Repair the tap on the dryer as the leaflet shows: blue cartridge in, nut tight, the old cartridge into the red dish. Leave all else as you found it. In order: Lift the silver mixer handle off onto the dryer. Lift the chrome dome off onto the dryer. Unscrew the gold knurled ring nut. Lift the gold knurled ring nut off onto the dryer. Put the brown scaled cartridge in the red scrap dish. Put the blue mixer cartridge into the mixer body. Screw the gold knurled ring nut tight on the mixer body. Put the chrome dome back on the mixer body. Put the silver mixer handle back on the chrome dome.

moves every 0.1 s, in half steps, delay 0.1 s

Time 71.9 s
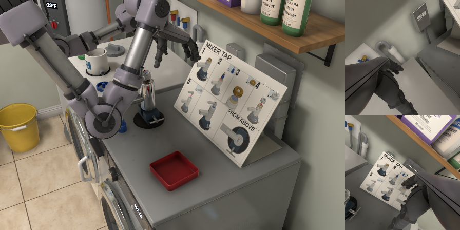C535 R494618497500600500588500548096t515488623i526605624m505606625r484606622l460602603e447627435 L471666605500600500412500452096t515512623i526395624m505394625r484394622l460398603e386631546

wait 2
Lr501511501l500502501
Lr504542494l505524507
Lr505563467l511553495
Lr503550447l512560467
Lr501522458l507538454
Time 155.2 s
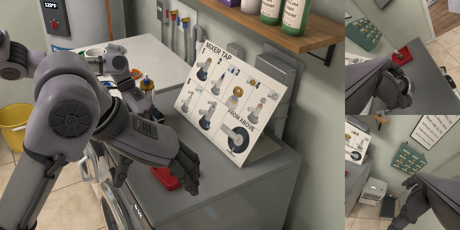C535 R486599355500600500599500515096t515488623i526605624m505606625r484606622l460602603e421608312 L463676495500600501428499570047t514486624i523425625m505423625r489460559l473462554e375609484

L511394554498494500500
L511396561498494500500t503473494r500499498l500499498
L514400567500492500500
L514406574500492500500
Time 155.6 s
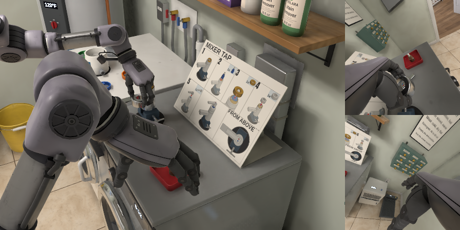C535 R486599355500600500599500515096t515488623i526605624m505606625r484606622l460602603e421608312 L465654507500600500425500566047t514486624i523425625m505423625r488459557l472461551e373600498

L519414581500494500500i499513498r500499499l500499499
L517428587498494500500
L517456581498494500500
L512494567500494500500
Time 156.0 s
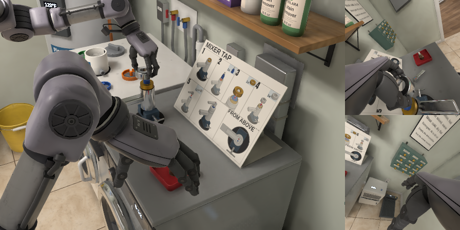C535 R486599355500600500599500515096t515488623i526605624m505606625r484606622l460602603e421608312 L468640524500600500422501563047t514486624i523424625m505423625r488458556l472460550e378590507

L508534541500494500500
L503558519502494500500
L501562502
L500550500502498500500
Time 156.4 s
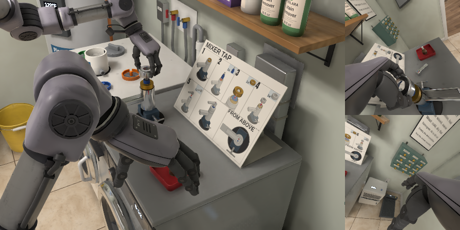C535 R486599355500600500599500515096t515488623i526605624m505606625r484606622l460602603e421608312 L469647530500600500420500560047t514486624i523424625m505423625r488458556l472460550e383591506

L500528500
hold
L500502500
hold
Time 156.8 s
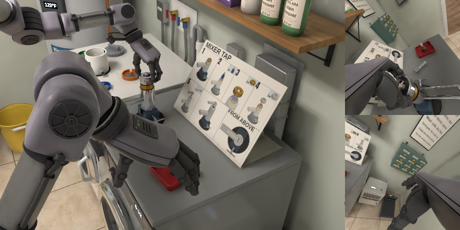C535 R486599355500600500599500515096t515488623i526605624m505606625r484606622l460602603e421608312 L469653530500600500420500559047t514486624i523424625m505423625r488458556l472460550e384593503

hold
L498500500500500498500
L498502500
L498506501
L500510500
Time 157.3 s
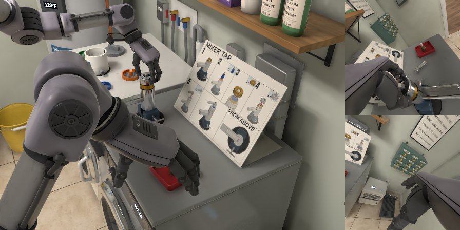C535 R486599355500600500599500515096t515488623i526605624m505606625r484606622l460602603e421608312 L469653530501600500420501559047t514486624i523424625m505423625r488458556l472460550e384593503

L500510500
L500510500
L500510500
L500510500
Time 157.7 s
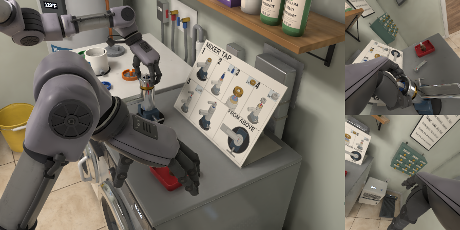C535 R486599355500600500599500515096t515488623i526605624m505606625r484606622l460602603e421608312 L469655530501600500420501559047t514486624i523424625m505423625r488458556l472460550e385594502

L500510500
L500510500
L500510500
L500510500
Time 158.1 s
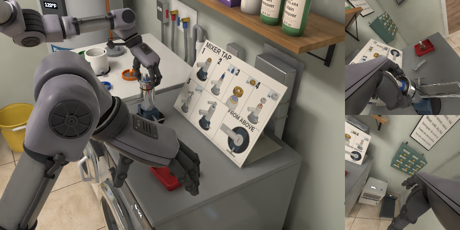C535 R486599355500600500599500515096t515488623i526605624m505606625r484606622l460602603e421608312 L469658530501600500420501559047t514486624i523424625m505423625r488458556l472460550e385594502

L500510500
L500510500
L500500500
hold
hold
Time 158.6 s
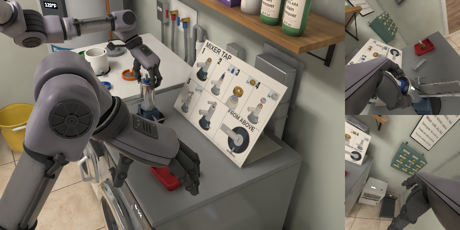C535 R487599355500600500599500515096t515488623i526605624m505606625r484606622l460602603e421608312 L469658530501600500420501559047t515486624i523425625m505424625r488458556l472460550e386594501

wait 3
Lt503474495r500499500
Lt501487499i500506499m500507499
Lt500501500i500499500m500500501r500501500
L500500500498498500500m500499500r500501500
Li500499500
L500500500500500500500t500500499i500499500m500499499
L500496500t500501500i500498500m500499500
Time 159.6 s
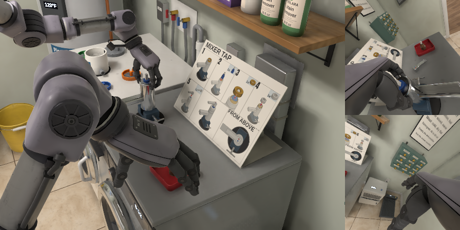C535 R486599355500600500599500515096t515488623i526605624m505606625r484606622l460602603e421608312 L469658530501600500419501559051t515488624i523423625m505422625r488458556l472460550e386594502

L500474500t500504500i501494500m500495500r500500501l500500501
L500448500t500507500i501491500m500492500r500501505l500501504
L503426497t500505500i501492500m500492500r500501505l501503505
L507424489502498499500r500501505l501502506
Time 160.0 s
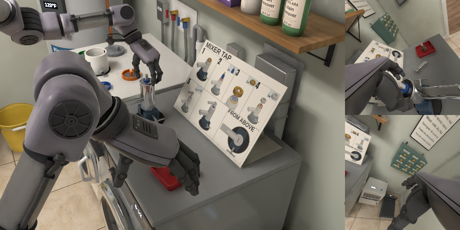C535 R486599355500600500599500515096t515488623i526605624m505606625r484606622l460602603e421608312 L469649529501600500419501559065t515494624i524414626m505414625r488459560l473461554e382592505

L525444465504494499500r500501505
L542476439507492498500t501496500i500502500m500502500r500501505l500500504
L558514418507490496500t501492500i499505500m500506500
L558544416510488494500t500489500i499509500m500509500
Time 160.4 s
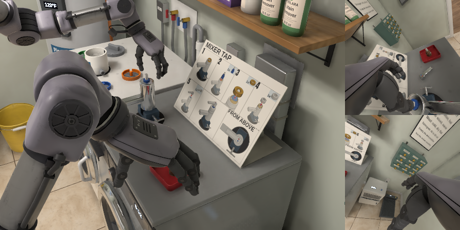C535 R487599355500600500599500515096t515488623i526605624m505606625r484606622l460602603e421608312 L477643519503600505416500555061t515491624i524415625m505415625r489460566l473462559e383597500

L555570421512486495500t500489500i499510500m500511500
L549584430514486495500t500496500i500505500m500505500
L540600440516486494500t500497500i500505500m500505500
L533606453514486493500t500501500i500501500m500501500
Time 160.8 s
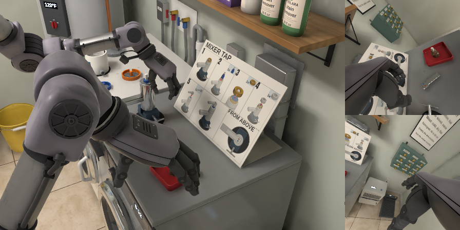C535 R487599355500600500599500515096t515488623i526605624m505606625r484606622l460602603e421608312 L487659505505599514411499546044t515483624i523424626m505424625r489460566l473462560e390608480

L521612464514488493500t500494499i500504499m500504499r500500499l500500499
L514606477512490493500t500500501i500501500m500501500r500500501l500501500
L507598487510492494500t500499500i500501500r500500501l500501500
L503578495507494496500t501492499i500505499m500504499r500500499l500500499
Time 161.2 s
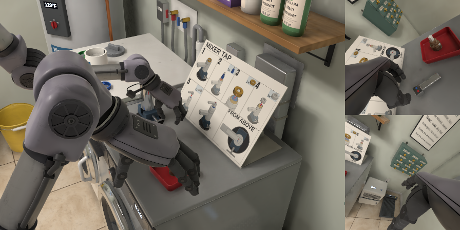C535 R486599355500600500599500515096t515488623i526605624m505606625r484606622l460602603e421608312 L491679499508598521408499540039t515481624i523426625m505427625r489460566l473463559e394611470

L500546500t500499500i500500501m500499500r500500499l500499500
Li500499500m500499500
Lr500500501l500500501
hold
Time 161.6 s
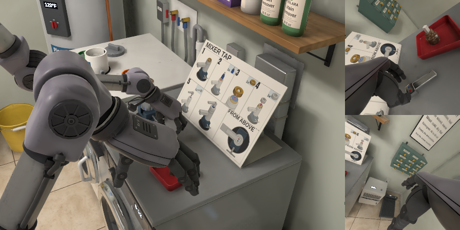C535 R486599355500600500599500515096t515488623i526605624m505606625r484606622l460602603e421608312 L491686499509597523407499538038t515480624i523427625m505426625r489460566l473462560e398611466

hold
hold
L500518500501498502500t500496500i500503500m500503500
L500536500t500494500i500504500m500504500
L500542500m500504500
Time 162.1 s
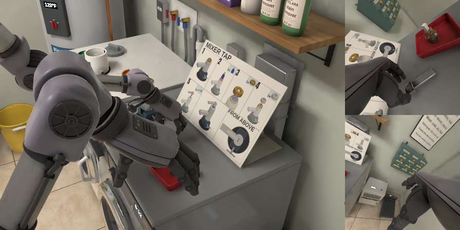C535 R486599355500600500599500515096t515488623i526605624m505606625r484606622l460602603e421608312 L491690499507597524407498537033t515477624i523429625m505429625r489460566l473462560e400610466

L500534502t500495500i500504500m500504500
L500522500t500496500i500504500m500504500
Lt500496500i500504500m500504500
Lt500501500i500504500m500504500
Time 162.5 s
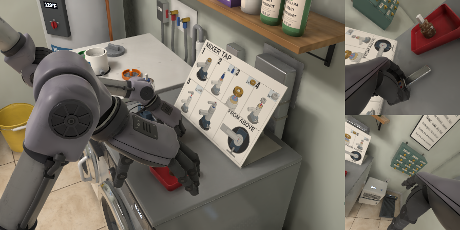C535 R486599355500600500599500515096t515488623i526605624m505606625r484606622l460602603e421608312 L491695499507597524407498537025t515473624i522433625m505433625r489460566l473462560e403608466

Lt500501500i500504500m500499500
Lt501493498i500502499m500502499r500500499
Lt502478494i500506498m500508497r500500497l500500498
Lt503468488i499512496m500514495
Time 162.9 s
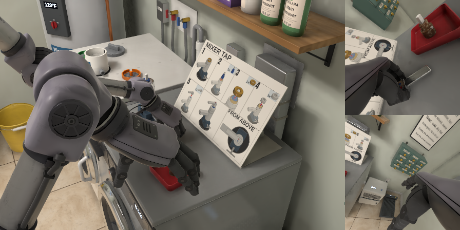C535 R486599355500600500599500515096t515488623i526605624m505606625r484606622l460602603e421608312 L491695499507597524407498537022t515471624i522434625m505434625r489460565l473462559e403608466

Lt503468487i499516495m500516494r500500497l500500497
L500494500i499517494m500517493r500500497
L500470502498504501500r500500497l500500498
L499442506497508503500t504469487r500500497l500500498
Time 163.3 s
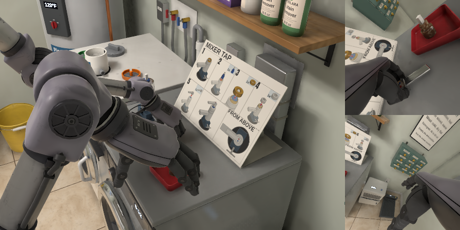C535 R486599355500600500599500515096t515488623i526605624m505606625r484606622l460602603e421608312 L491693499507597523407498538020t515469624i522435625m505434625r489460561l473462556e402609466

L492410515495516505500r500500497l500500498
L483390525492526508500
L476382539491534510500r500499498l500499498
L469380550489540512500
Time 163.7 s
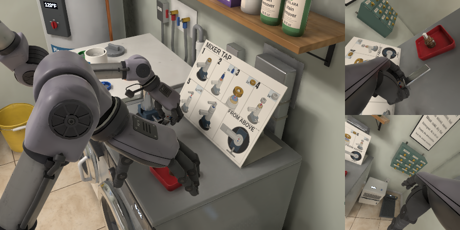C535 R486599355500600500599500515096t515488623i526605624m505606625r484606622l460602603e421608312 L488673503506598518415495552020t515469624i522435625m505434625r489460558l473462554e394609475

L461384558487544511500
L457392565485544511500r500499499l500499498
L451398572485542511500
L447406577485538509500
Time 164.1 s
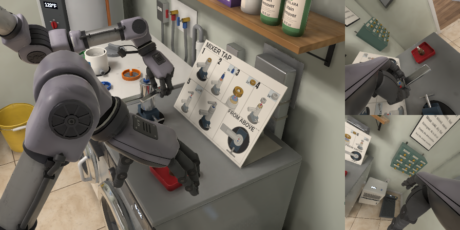C535 R486599355500600500599500515096t515488623i526605624m505606625r484606622l460602603e421608312 L480653514504599510432495573020t515469624i522435625m505434625r488458557l473461552e393601490

L446428575488532507500r500499499l500499499
L449452570491526504500
L465490547493518502500
L481516528495510503500
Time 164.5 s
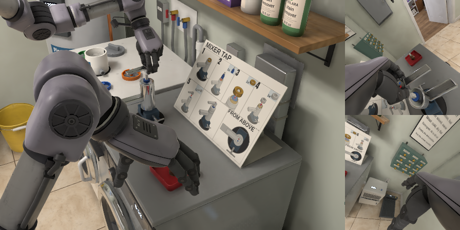C535 R486599355500600500599500515096t515488623i526605624m505606625r484606622l460602603e421608312 L470640528502600503449498586020t515469624i522435625m505434625r488457556l472460551e393589504

L494520509
hold
L500500502
hold
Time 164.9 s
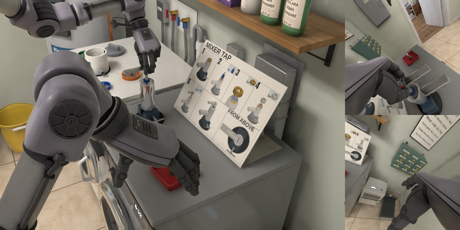C535 R486599355500600500599500515096t515488623i526605624m505606625r484606622l460602603e421608312 L468643530500600501452499587020t515469624i522435625m505434625r488457556l472460551e396587504

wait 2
L500502502498502501500
L500506502
L500508502
L500510500
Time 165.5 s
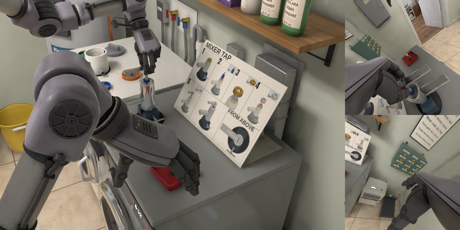C535 R487599355500600500599500515096t515488623i526605624m505606625r484606622l460602603e421608312 L468644530500600500452500588020t515469624i522435625m505434625r488457556l472460551e397587504

L500510500
L500508500
L500510500
L500510500
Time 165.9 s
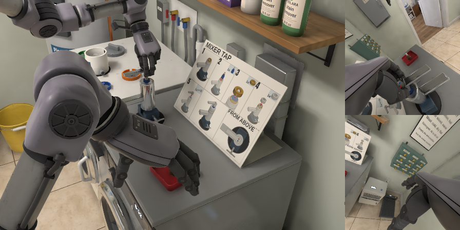C535 R486599355500600500599500515096t515488623i526605624m505606625r484606622l460602603e421608312 L468646530500600500452500588020t515469624i522435625m505434625r488457556l472460551e398587503

L500510500
L500508500
L500510500
L500510500
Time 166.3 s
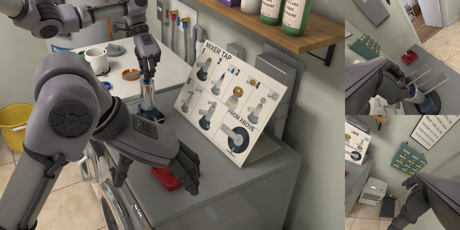C535 R486599355500600500599500515096t515488623i526605624m505606625r484606622l460602603e421608312 L468648530500600500452500588020t515469624i522435625m505434625r488457556l472460551e399587503

L500508500
L500504500
L500504500
hold
hold
L500500500
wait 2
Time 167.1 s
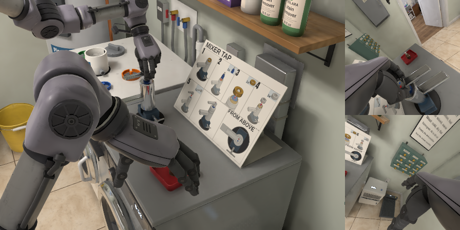C535 R486599355500600500599500515096t515488623i526605624m505606625r484606622l460602603e421608312 L468649530500600500452500588020t515469624i522435625m505434625r488457556l472460551e399587502

hold
L500500500
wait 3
Lt504471488i499516495
L500502500500498500500t502485496i499508498m500508497
L500504500t500501500i500499500m500501500
Lm500499500
hold
Lt500500499i500499500m500499500
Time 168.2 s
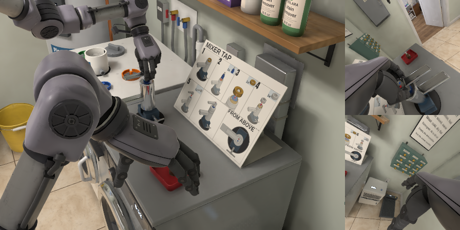C535 R487599355500600500599500515096t515488623i526605624m505606625r484606622l460602603e421608312 L468650530500600500452500587024t515472624i522433625m505433625r488457556l472460551e399588502

L500496500t500501500i500499500m500499500
L500474500t500505500i501495500m500495500r500500501l500500501
L500444500t500505500i500497500m500497500r500501503l500501503
L500416502t500506500i501494500m500495500r500501505l500501504
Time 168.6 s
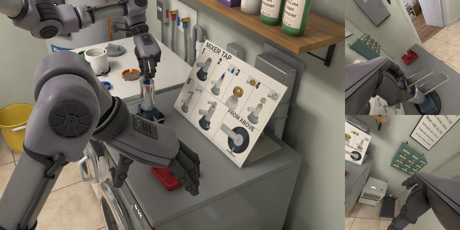C535 R486599355500600500599500515096t515488623i526605624m505606625r484606622l460602603e421608312 L468644530500600500451500587031t515476624i523429625m505429625r488458557l472460552e397587504

L498406500t500507500i501493500m500494500r500502506l501502505
L500410500t500509500i501490500m500491500r500501505l500501504
L500430500t500511500i501489500m500489500r500501504l500501504
L500458500t500509500r500501503
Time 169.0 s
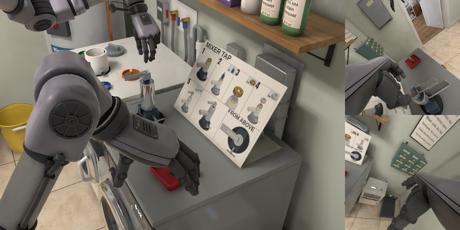C535 R486599355500600500599500515096t515488623i526605624m505606625r484606622l460602603e421608312 L468628530500600501452499587048t515484624i523421625m505421626r489459563l473462557e393584508

Li500497500m500496500
Ll500500501
hold
hold
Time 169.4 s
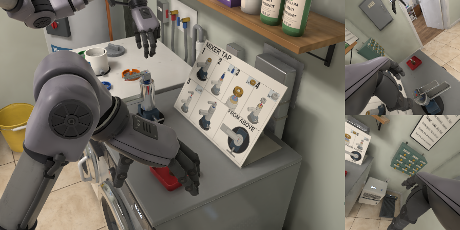C535 R486599355500600500599500515096t515488623i526605624m505606625r484606622l460602603e421608312 L468625530500600500452500587060t515491624i524416625m505415625r489460566l473462559e392582510

hold
hold
hold
hold
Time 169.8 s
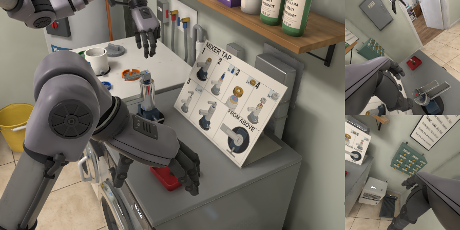C535 R486599355500600500599500515096t515488623i526605624m505606625r484606622l460602603e421608312 L468625530500600500452500587060t515491624i524416625m505415625r489460566l473462559e392582510

hold
hold
hold
hold
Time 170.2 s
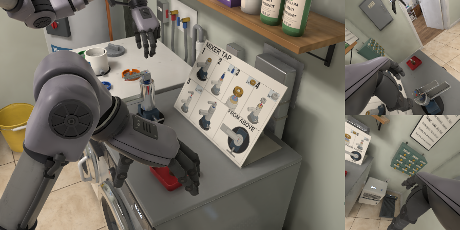C535 R486599355500600500599500515096t515488623i526605624m505606625r484606622l460602603e421608312 L468625530500600500452500587060t515491624i524416625m505415625r489460566l473462559e392582510

done
